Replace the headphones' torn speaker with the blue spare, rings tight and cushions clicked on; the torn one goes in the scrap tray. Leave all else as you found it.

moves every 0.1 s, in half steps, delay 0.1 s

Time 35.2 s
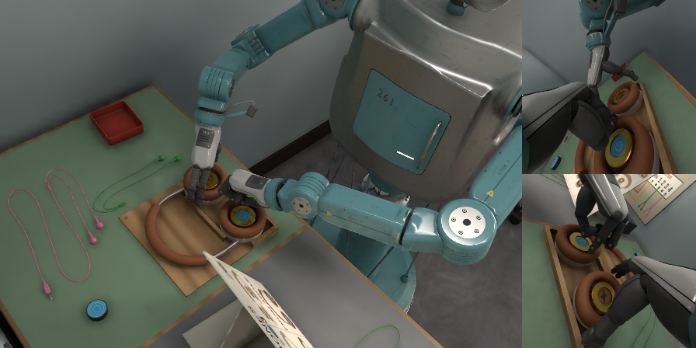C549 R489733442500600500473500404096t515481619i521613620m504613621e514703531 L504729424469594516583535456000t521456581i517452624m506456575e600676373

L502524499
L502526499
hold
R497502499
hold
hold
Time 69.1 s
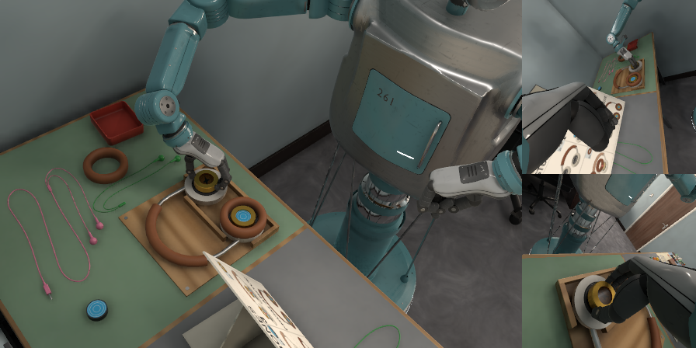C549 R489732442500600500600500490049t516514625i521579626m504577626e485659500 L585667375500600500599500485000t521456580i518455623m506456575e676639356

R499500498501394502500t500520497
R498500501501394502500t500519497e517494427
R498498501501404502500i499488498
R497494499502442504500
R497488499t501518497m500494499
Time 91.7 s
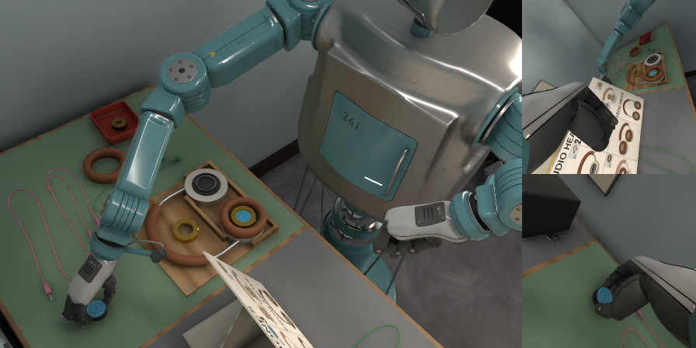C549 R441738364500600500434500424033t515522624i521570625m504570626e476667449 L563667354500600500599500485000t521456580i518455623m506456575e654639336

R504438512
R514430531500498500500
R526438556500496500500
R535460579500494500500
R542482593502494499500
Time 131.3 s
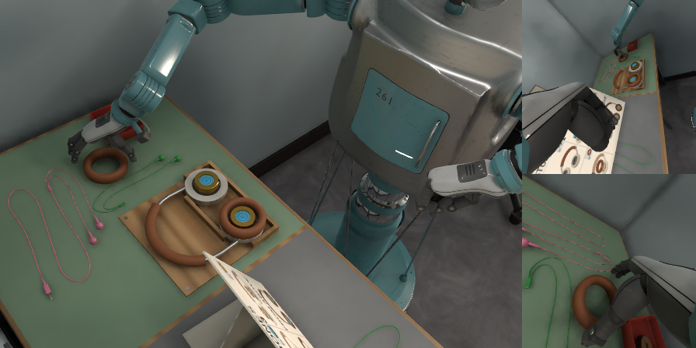C549 R428738456500600500400500493096t515481619i521613620m504613621e485663518 L584667375500600500599500485000t521456580i518455623m506456575e675639357

R502520499
R500514500
hold
R500502500
hold
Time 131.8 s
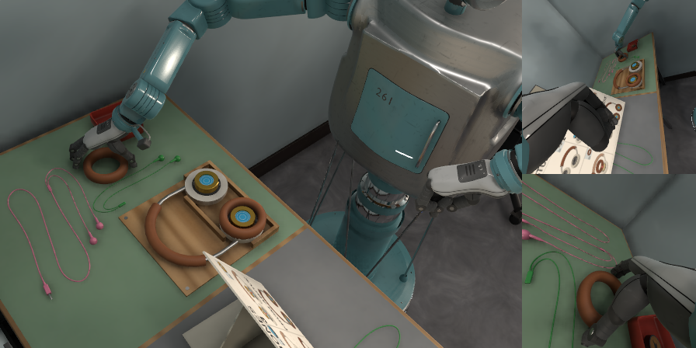C549 R428741456500600500400500493096t515481619i521613620m504613621e486665517 L584667375500600500599500485000t521456580i518455623m506456575e675639357

hold
Rt500505503i500494503m500495503
Rt500510505i500489505m500489504
Rt500511505i500488505m500488504
Rt500511503i500489503m500489502
Rt500507502i500499500m500497501
Rt501526504i499488503m500492501
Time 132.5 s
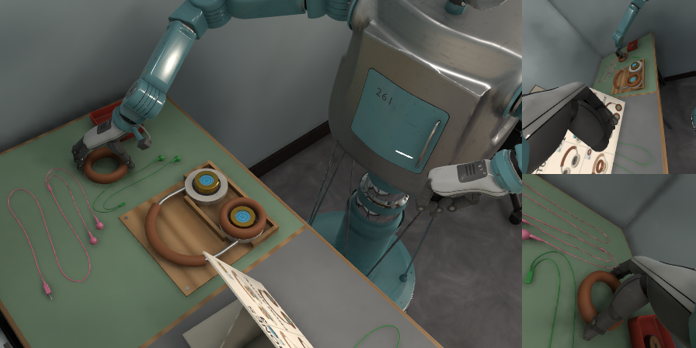C549 R428741456500600500400500493096t515488623i521603625m504602625e486665517 L584667375500600500599500485000t521456580i518455623m506456575e675639357

Rt502545502i499476503m500486500
Rt502550500i499469503m500482500
Rt502552498i499465503m500476498
Ri499464503m500476499
R500496500t502547497i499467502m500479498
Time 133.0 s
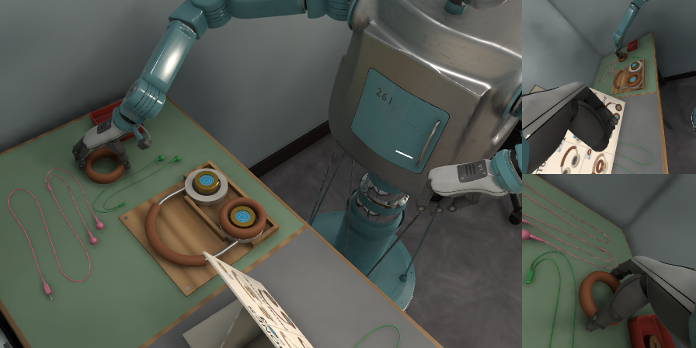C549 R428741456500600500400500493086t515498625i521598626m504598625e486665518 L584666375500600500599500485000t521456580i518455623m506456575e675639357

R500486500t501543498i499471502m500482499
R500470500t501539498i500475501m500486499
R500450500t501533499i500479501m500488499
R510436497500502500500t501527499i500482501m500490499e495466516
R528432493500504500500t501522500i500486501m500492499
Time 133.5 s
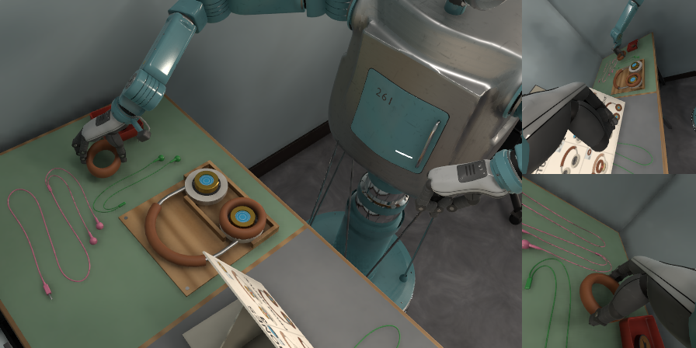C549 R429731456500600500400500494072t514505627i520592627m504592626e485660520 L584667375500600500599500485000t521456580i518455623m506456575e675639357

R555448485500506500500t501518501i500489502m500493500
R580474482500508500500t501515501i501491501m500494500
R596494478500510500500t501513501i501492501m500495500
R603500477502510499500t502520499i500486500m500492499
R604500474501510497500t502528498i500483500m500491499
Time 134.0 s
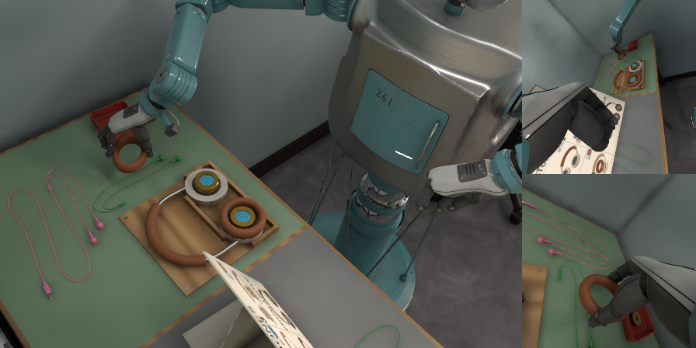C549 R450724451499600500400499502075t514502626i521592628m504592626e485659522 L584666375500600500599500485000t521456580i518455623m506456575e675640356

R604502474499510498500
R603502477500510500500t502525499i500485500e497508463
R602500475502510499500t501517500i500491500m499494500
R600500476501510497500t501510500i500496500m499496500
R596504478501508497500t501504500i500499500m499498500
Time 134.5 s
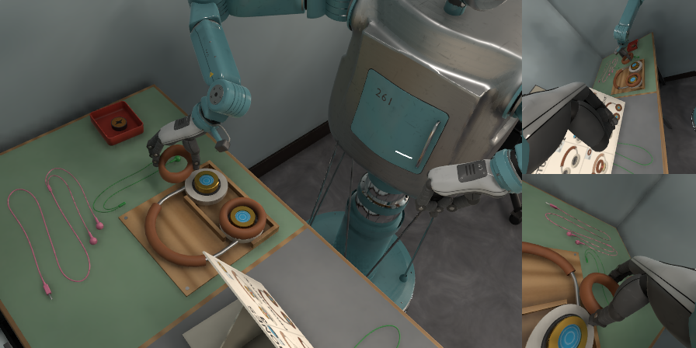C549 R475724445500600500400500510073t515504626i521592627m504592626e484661514 L584666375500600500599500485000t521456580i518455623m506456575e675639356

R576514482500508500500t500501500i500501500m500499500
R546530490t500499500i500502500m500499500
R522534495t499499500i500503500m500500499
R506528499t499499500e503508492
R502516499t500501500i500500499m500498500
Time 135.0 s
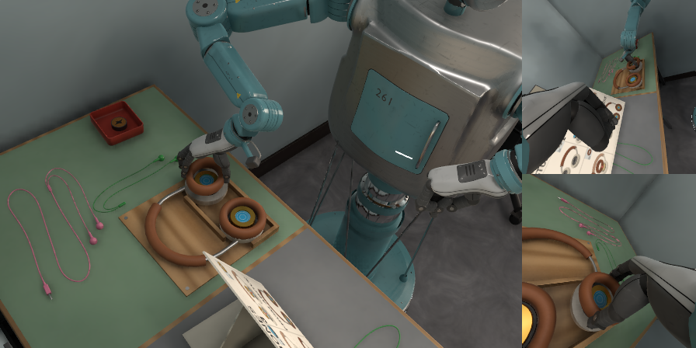C549 R489730442500600500401500514082t515498625i521596627m504595625e486668504 L584667375500600500599500485000t521456580i518455623m506456575e675640356

Rt500506500i500496500m500495500
R500502500t500514501i500492500m500493500
Rt500518501i499491501m501491500
Rt500516502i499493501m501492500
Rt500513502i499495501m501493500
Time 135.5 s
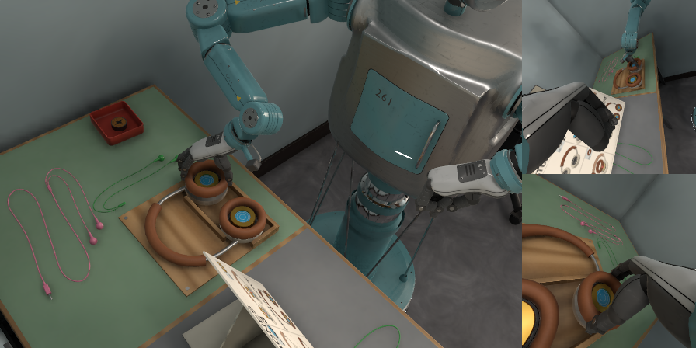C549 R489731442500600500401500514088t515494624i521597626m504597625e486668504 L584666375500600500599500485000t521456580i518455623m506456575e675640357

Rt500510502i499497501m501494501
hold
Rt500513502i499494501m501492500
R500502500t500520503i499489502m501489500
R499508498t500528502i499484502m501487500
R499512498t500529502
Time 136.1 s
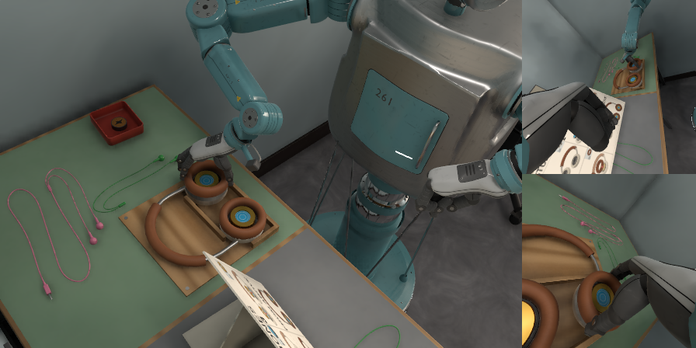C549 R489731442500600500401500514092t515492623i521599625m504599625e486668504 L584667375500600500599500485000t521456580i518455623m506456575e675640356

R500514500t500531502i499483502m501486500
R500510500i498482502
R502506499t501532502
Rt501533502i498481502m501484499
Rt501535502i498479502
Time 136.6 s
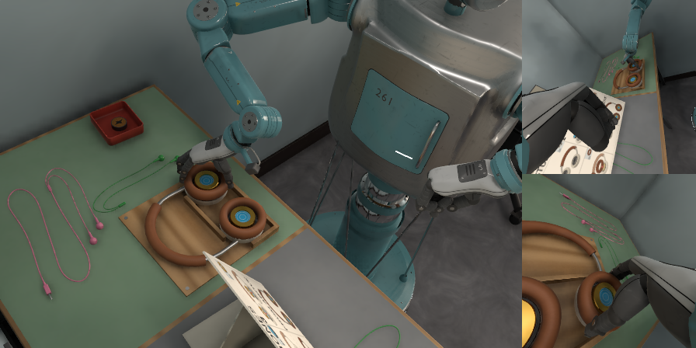C549 R489733442499600500401500514095t515490623i522600625m503600625e486669503 L584666375500600500599500485000t521456580i518455623m506456575e675640357

Rt501537501i498477502m501482499
Rt502552498i498467501m502476499
Rt502556496i498463501m502475499
R500506500t502556496m502474499
R500510500
R498516501
R498522501i498462500
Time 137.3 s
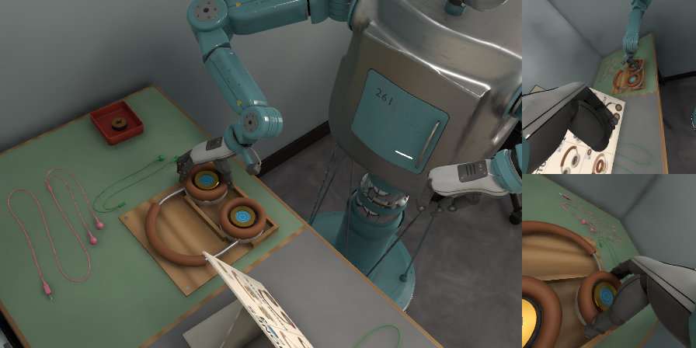C549 R489734441499600500401499514096t515490623i522601625m503601625e486670503 L585666375500600500599500485000t521456580i518455623m506456575e675640357

R500524500
R501530502i498465501m501476499
R501532502t503554497i498467501m501477499
Rt503553498i499468501
R501530502502500495500
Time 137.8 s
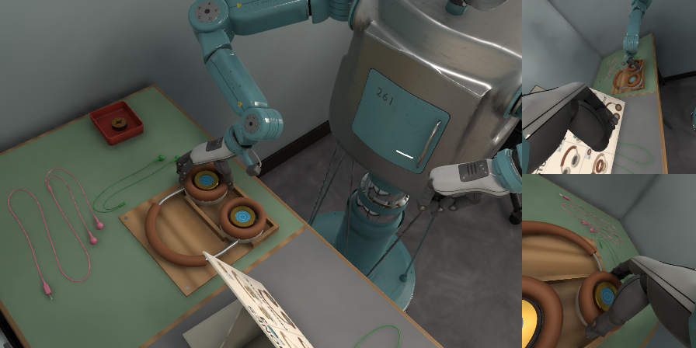C549 R489734441498600499401498515096t513490623i522601625m502601624e487670503 L585666375500600500599500485000t521456580i518455623m506456575e675640357

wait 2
R501532502t504550499i499469502m502478500
R501534502
hold
Rt504554497i498467501m502477499
Rt505558496i498464501m502475499
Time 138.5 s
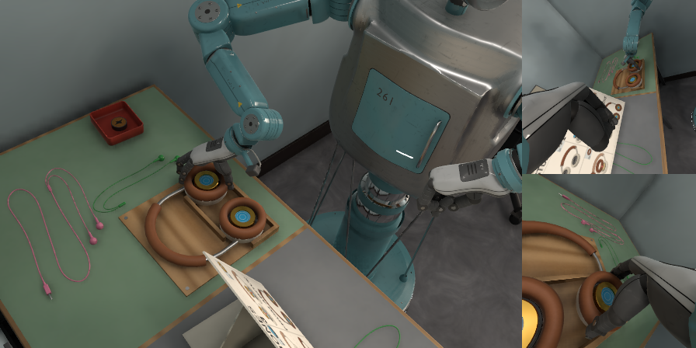C549 R489734441499600499401499515096t513490623i522601625m502602624e487670503 L585666375500600500599500485000t521456580i518455623m506456575e675640357

Rt505559495
Ri499463501
hold
R499534503
R499526503
R499516503
R499506503
R499498503
R498492501
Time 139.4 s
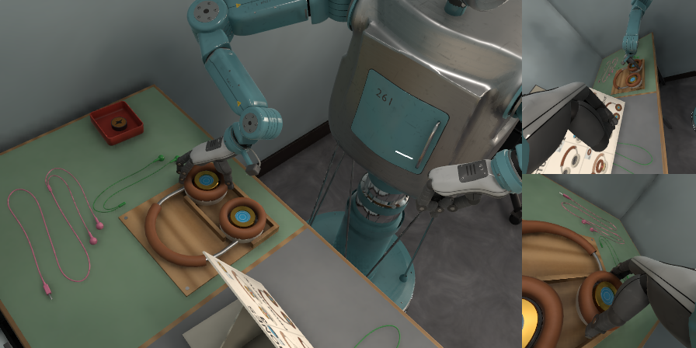C549 R489734441500600500401500515096t514491623i523602625m503602624e486670503 L584667375500600500599500485000t521456580i518455623m506456575e675640356

R498486501
R500488500
R500494500
hold
hold
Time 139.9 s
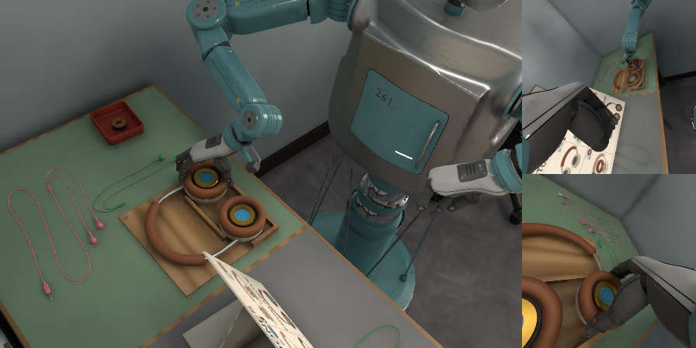C549 R489732442500600500401500515096t515491623i523602625m503602624e486669504 L584666375500600500599500485000t521456580i518455623m506456575e675640356

hold
R500506500e499496498
R500512500
R500510500
hold
hold
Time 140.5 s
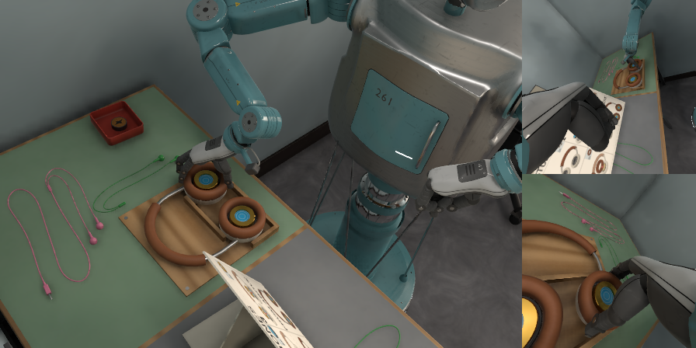C549 R489734442500600500401500514096t515491623i523602625m503602624e486669503 L584666375500600500599500485000t521456580i518455623m506456575e675640356

hold
Rt500530503i499481503m501486501
Rt500499500i500499500m500499500
Ri500501500m500501500
Rt500499500i500502500m500502500
Ri500502500m500502500
Rt500499500i500502500m500503500
Rt500494497i499507497m500507498
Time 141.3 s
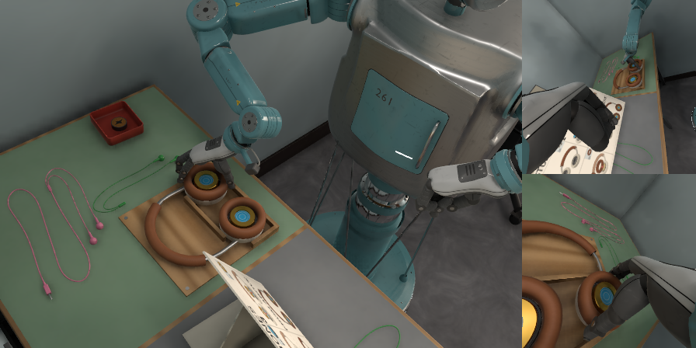C549 R489734442500600500401500515096t514487623i523605624m503605624e486669503 L584666375500600500599500485000t521456580i518455623m506456575e675640356

Rt501490495i499509495m501509497
Rt501495496i499506496
Rt500499499i499505497m501503499
hold
hold
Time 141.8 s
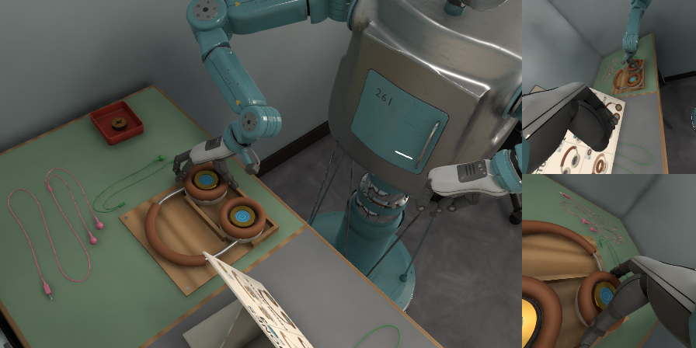C549 R489734442500600500401500515096t515481620i521610622m504614622e486669503 L584666375500600500599500485000t521456580i518455623m506456575e675640356

Rt500500499
hold
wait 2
R500492500
R500478500
R500460500
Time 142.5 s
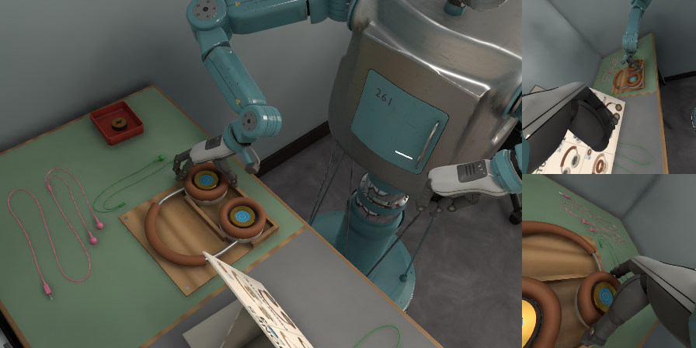C549 R489732442500600500401500515096t515481619i521610622m504613622e486669503 L584666375500600500599500485000t521456580i518455623m506456575e675640356

R503442501
R509426509e492462506
R520416521e488440508
R530422532e488430508
R539440541e490434512
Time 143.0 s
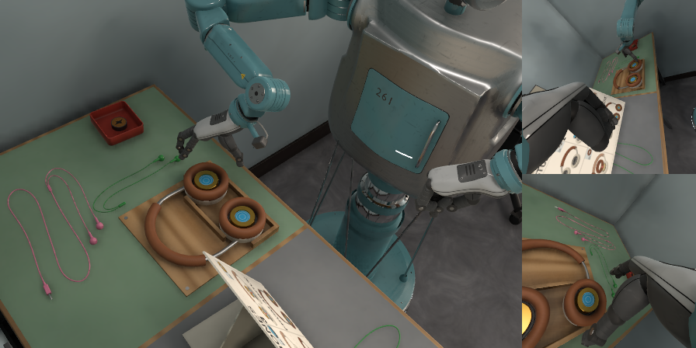C549 R492713445500600499401500514096t515481619i521610622m504613622e484656506 L584667375500600500599500485000t521456580i518455623m506456575e675639357

R538460539e496448509
R530474532e498462505
R519486520e499474503
R507496510
hold
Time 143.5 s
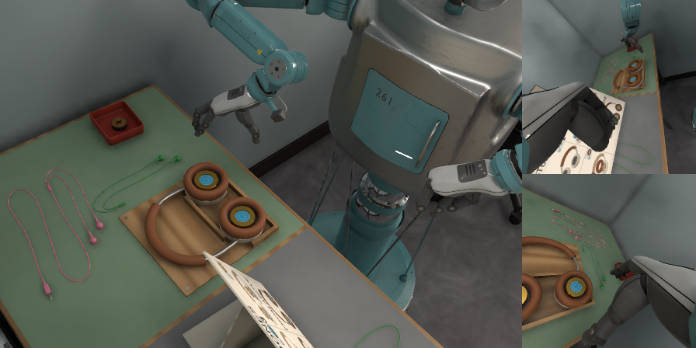C549 R499706452500600499401500515096t515481619i521610622m504613622e483648507 L584666375500600500599500485000t521456580i518455623m506456575e675639357

hold
hold
hold
hold
hold
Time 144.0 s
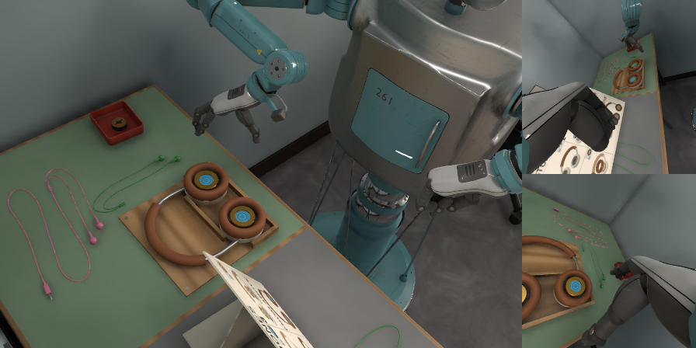C549 R499706452500600500401500515096t515481619i521610622m504613622e483647507 L584667375500600500599500485000t521456580i518455623m506456575e675639357

hold
hold
hold
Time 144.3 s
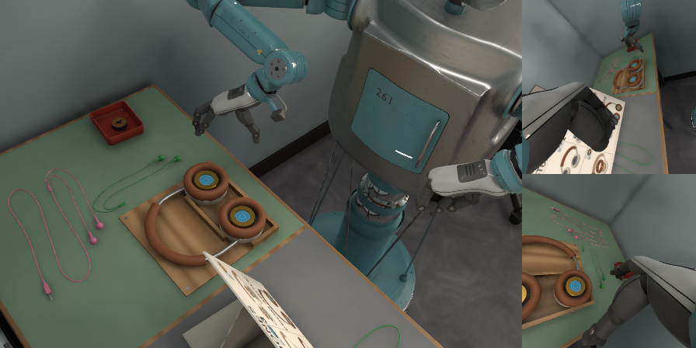C549 R499706452500600500401500515096t515481619i521610622m504613622e483647507 L584667375500600500599500485000t521456580i518455623m506456575e675639357

hold
hold
hold
hold
hold
hold
hold
hold
hold
hold
hold
hold
hold
hold
hold
hold
hold
hold
hold
hold
hold
hold
hold
hold
hold
hold
hold
Ri500503498
Ri500503498
Ri500503498
hold
Ri500504497
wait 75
Ri500503498
hold
hold
hold
hold
hold
hold
hold
hold
hold
hold
hold
hold
hold
hold
hold
hold
hold
hold
hold
hold
hold
hold
hold
hold
hold
hold
hold
hold
hold
hold
hold
hold
hold
hold
hold
hold
done
